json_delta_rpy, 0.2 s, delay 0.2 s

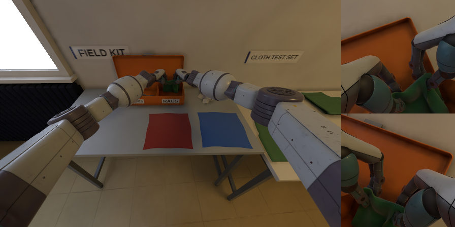R 1070 -38 933, 43 31 -85, 85 19 49, 0, tips 22 50 151, 30 70 154, 6 70 153. L 1066 46 932, 42 -29 -86, -86 17 -48, 0, tips 22 -49 154, 30 -69 155, 6 -66 155. Base. Head 0 45. Camera 196 0 1447, 71 0 -71, 0 -100 0

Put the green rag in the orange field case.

{"right": {"position": {"x": -2.9, "y": 0.0, "z": -4.1}, "rotation": {"roll": 0.0, "pitch": 0.8, "yaw": 0.0}}, "left": {"position": {"x": -4.2, "y": -0.1, "z": -3.7}, "rotation": {"roll": 0.0, "pitch": 0.8, "yaw": 0.0}}}
